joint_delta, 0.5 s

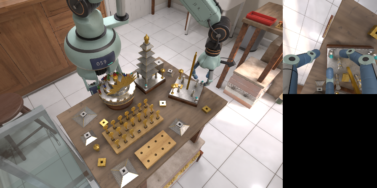R joints -34 49 75 -6 49 123, 486 342 68, 0 0 -100, 8 -100 0, 49, tips 0 -33 147, 28 16 147, -28 16 147. Torso joints 272. Base. Camera 856 -201 655, -57 31 -76, 51 86 -3

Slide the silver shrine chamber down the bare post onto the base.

R451371712486416567506t500498500i502501500m497501500
